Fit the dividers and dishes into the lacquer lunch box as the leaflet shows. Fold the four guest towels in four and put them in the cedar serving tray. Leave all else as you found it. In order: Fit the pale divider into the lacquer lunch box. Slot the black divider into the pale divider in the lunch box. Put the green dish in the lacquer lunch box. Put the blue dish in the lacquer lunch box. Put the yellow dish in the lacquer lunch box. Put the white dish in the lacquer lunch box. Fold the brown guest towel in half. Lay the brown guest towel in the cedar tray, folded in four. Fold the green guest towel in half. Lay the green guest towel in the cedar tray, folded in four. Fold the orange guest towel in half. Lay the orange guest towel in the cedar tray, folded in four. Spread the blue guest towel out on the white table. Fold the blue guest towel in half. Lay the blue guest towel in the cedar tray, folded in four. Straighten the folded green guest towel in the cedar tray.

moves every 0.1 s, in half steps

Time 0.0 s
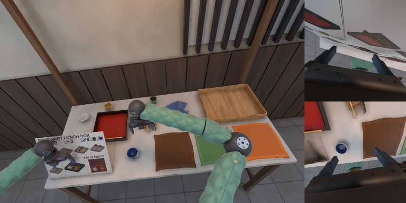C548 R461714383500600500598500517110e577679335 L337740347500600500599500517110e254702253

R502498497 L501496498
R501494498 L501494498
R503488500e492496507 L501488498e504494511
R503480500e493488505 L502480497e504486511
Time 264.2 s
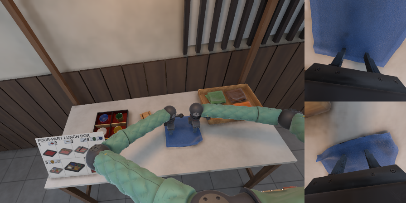C548 R547766416500600500507500400056e668701380 L504766414500600500507500400055e418678327

R501514498 L503514502
R501508498 L502508501
R501502498
L501498498
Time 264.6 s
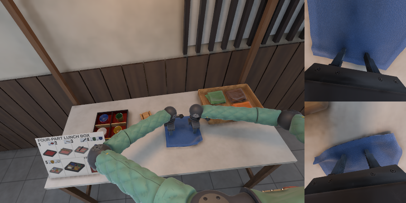C548 R547768416500600500507500400056e668702380 L504768415499600500507500400055e419679327

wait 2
L501498498
R501500498 L501500498
R501502498 L501502498
L501502498
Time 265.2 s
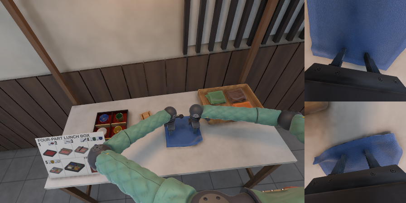C548 R547769416500600500507500400056e668702380 L504769415499600500507500400055e419679327

R501502498 L501504498
hold
hold
R501504498
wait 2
R502502497500502500490 L501502498500500500490
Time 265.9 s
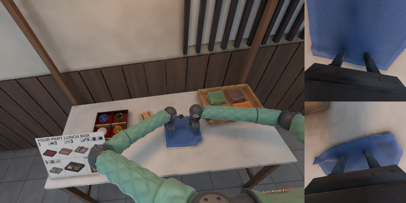C548 R547769416500600500507500400056e667702380 L504769415499600500507500400055e420679327

R502502497500502500490 L501502498500500500490
R501504498500500500490 L501504498500500500490
R501502498499500502496 L502502497500500500503
R502502497499500502503
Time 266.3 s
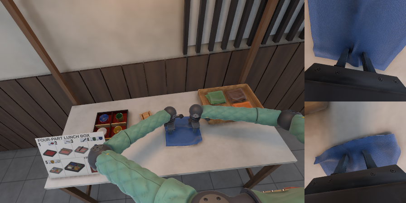C548 R547769416500600500506500400048e668702380 L504769415500600500507500400046e420679327

hold
R504502498500500500490 L502502497502500501490
R504504498500500500490 L501502496502500501490
L501502496500500500500
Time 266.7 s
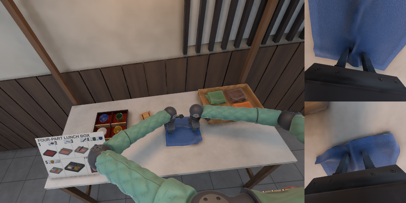C548 R547769416500600500506500400039e668702380 L504769415499600500507500400038e419679327

R502502497500500500503 L501504498500500500503
R502502497500500500494 L501502498500500500495
R502504497500500500490
hold
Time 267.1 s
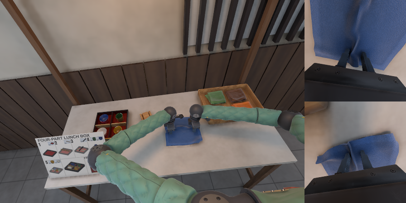C548 R547769416500600500506500400032e668702380 L504769415500600500507500400034e419679327

R501502498500500500503 L502504497
R501502498500500500494 L502504497500500500491
R502504497500500500490
R502504497500500500490 L501502498500500500503
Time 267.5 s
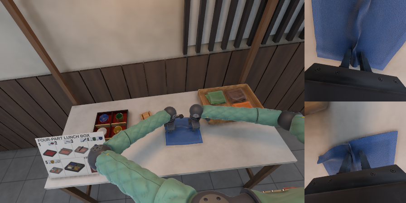C548 R547769416500600500506500400025e668702380 L504769415500600500507500400025e419679327

R502502497500500500503
R502502497500500500494 L501504498500500500494
R501504498500500500490
R501504498500500500496 L501502496
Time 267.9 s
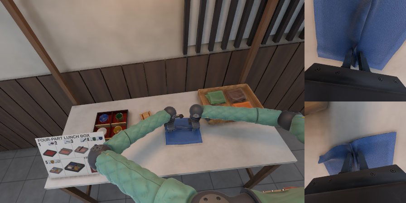C548 R547769416500600500506500400019e668702380 L504769415500600500507500400019e420679327

R502502497500500500503
R502502497500500500493 L501504496499500502493
R504504498500500500490
R504504498500500500490
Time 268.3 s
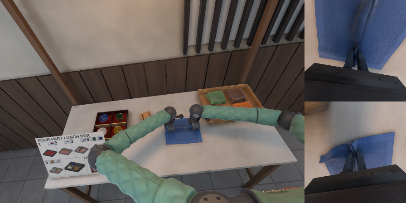C548 R547769416500600500506500400012e668702380 L504769415500600500507500400013e420679327

hold
R502502497500500500496 L502502497502500501494
L502504497502500501494
R503504500500500500496 L501504498500500500500
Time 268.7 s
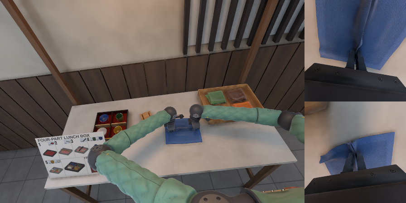C548 R547769416500600500506500400012e668702380 L504769415499600501507501400006e420679327

hold
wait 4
R502502497
L502502497
hold
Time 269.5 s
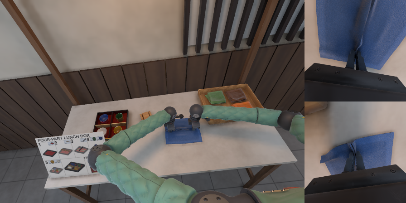C548 R547769416500600500506500400008e668702380 L504769415500600500507500400006e420679327

R504504498
hold
hold
R503502500
L500504497
R502504497
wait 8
L502502497
hold
R504502498 L501504498
hold
hold
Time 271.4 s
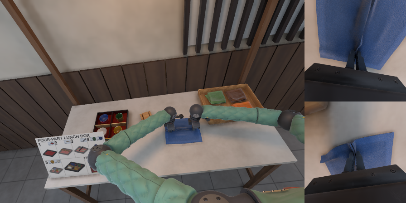C548 R547769416499600500506500400008e668702380 L504769415500600500507500400006e420679327

R502504497
hold
hold
hold
hold
hold
L501502496
hold
L501504498
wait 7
L501502496
hold
hold
L501504498
R504502498
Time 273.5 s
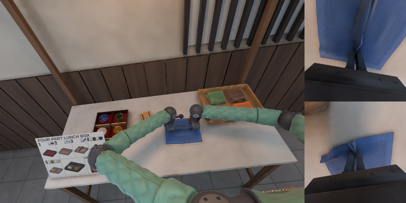C548 R547769416499600500506500400008e668702380 L504769415500600500507500400006e419680327

hold
hold
R502504497 L501502496
hold
hold
L501504498
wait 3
R502492497 L501492496
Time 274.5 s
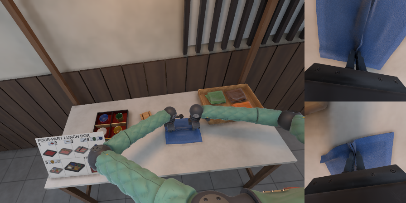C548 R547769416499600500506500400008e668702380 L504769415500600500507500400006e420680327

R504480498 L501480496
R503464500 L501464498
R502452497 L501452498
R502446497 L502444497500502500500
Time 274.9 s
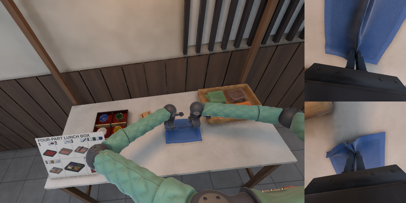C548 R547761416499600500506500400008e669700381 L504762415500600500507500400006e418677327

R503448500501500498500 L502444497
R502448501 L501446498
R502448501 L500448500
R502446504 L502448501
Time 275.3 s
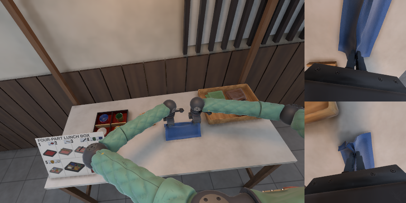C548 R547750417500600500506500400008e669695384 L504751415500600500507500400006e416673326

R502446504 L502446501
R502446504 L502446501e502478514
R502448504 L500448503e502478514
R501452511 L501450508
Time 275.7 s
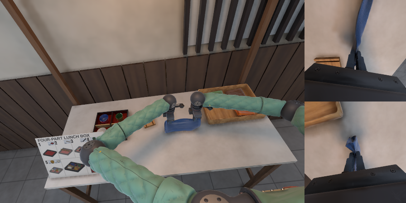C548 R547740418500600500506500400008e669690386 L504740416500600500507500400006e415668327

R501454518 L502454514
R501468521 L500466516
R502482517 L500482513
R502492507 L499492507
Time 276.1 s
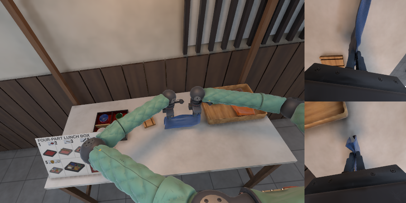C548 R546735422500600500506500400008e668686388 L504735419500600500506500400006e416666329

hold
hold
hold
hold
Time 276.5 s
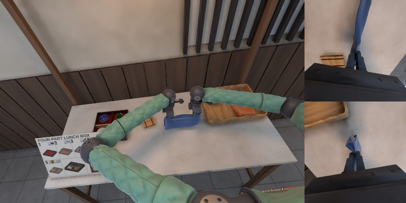C548 R546734422500600500506500400008e668686388 L504734419500600500506500400006e416666329

hold
hold
hold
hold
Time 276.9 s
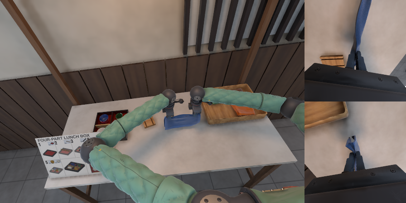C548 R546734422500600500506500400008e668686388 L504734419500600500507500400006e416666329

hold
hold
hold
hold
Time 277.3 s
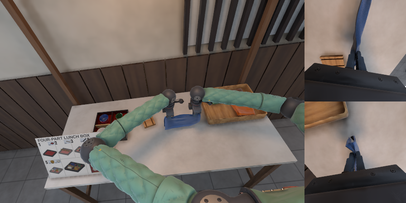C548 R546734422500600500506500400008e668686388 L504734419500600500507500400006e416666329

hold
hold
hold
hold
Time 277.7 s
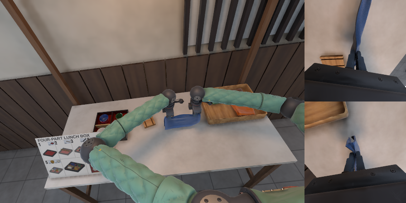C548 R546734422500600500506500400008e668686388 L504734419500600500507500400006e416666329

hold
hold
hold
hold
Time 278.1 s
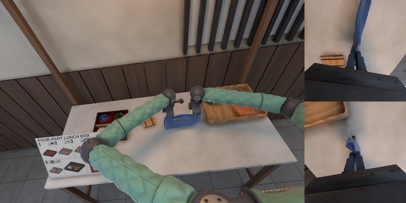C548 R546734422500600500506500400008e668686388 L504734419500600500507500400006e416666329

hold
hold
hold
L502498497
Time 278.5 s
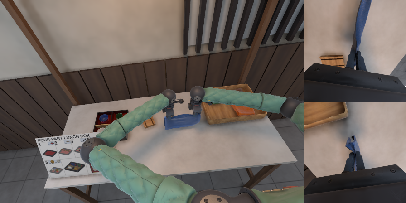C548 R546734422500600500506500400008e668686388 L504734419500600500507500400006e416666329

R502500491504498501500 L503502492504500501500
R503506487509498502500 L503506487509500502500
R503512480514500501500 L503510480514500501500
R504516475517500501500 L504516475517500501500
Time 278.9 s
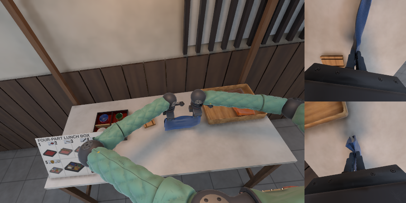C548 R546737419499600508507508401008e670687387 L504737416500600508507508401006e414667326

R504518472520500500500 L504518472519500502500
R504518472519500502500 L504516472519500502500
R505516471516498502500 L505516471517500501500
R505514471514498501500e503520490 L505514471514500501490
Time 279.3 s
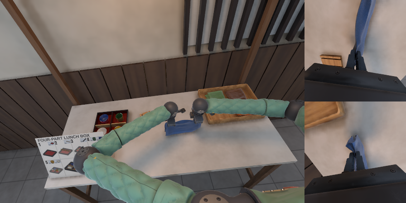C548 R547741414498598520508521402008e673689386 L504741411499598520507520402005e411668319

R505512468513500500500 L504512470512500501500
R504512465510500500500 L505512468510500500500
R504510465507500501500 L504510465509500502500
R504510465507500501500 L504510465509498502500
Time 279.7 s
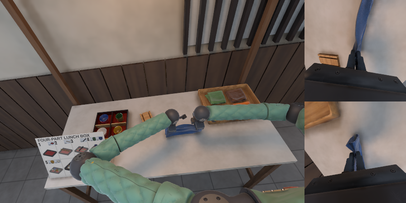C548 R547744407498596527507527404008e675693384 L505744404498596527507527404004e408669314

R505512468508500499500 L505510468509500502500
R505514468510500500500 L503514467510500500500
R504518470509500502500 L503518467510500500500
R504520470507500501500 L504518470507500501500
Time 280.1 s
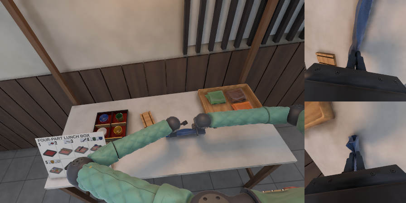C548 R548748400498594533507533406008e675695382 L505748397498594533507533406004e406670308

R505520471507500501500 L505520471507500501500
R504520472507500501500 L504522472509500502500
R504520472507500501500 L504520472509500502500
R504520472507500501500 L504520472507500501500
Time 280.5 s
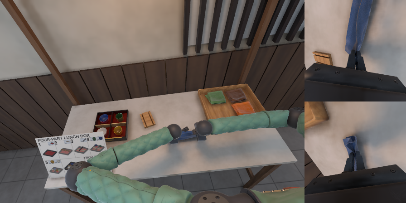C548 R548753395497593538507538408008e676698380 L506753392497592538507538408004e405672304

R504522472507500501500 L503520474507500501500
R504522472509500502500 L504522472509500502500
R504522472510500500500 L504522472510500500500e499506489
R504522472510500500500 L504522472510500500500
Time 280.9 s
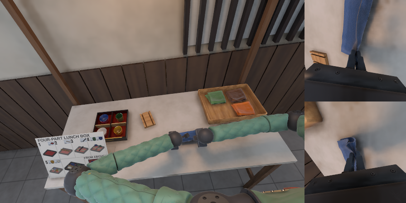C548 R549758389497590543507543410008e676702378 L506758386497590544507544410004e404674301

R503520474510500500500 L503520474512500501500
R505522474510500500500 L504520472512500501500
R504522472512500501500 L504522472512500501500
R505520474512500501500e490500503 L504520475512500501500
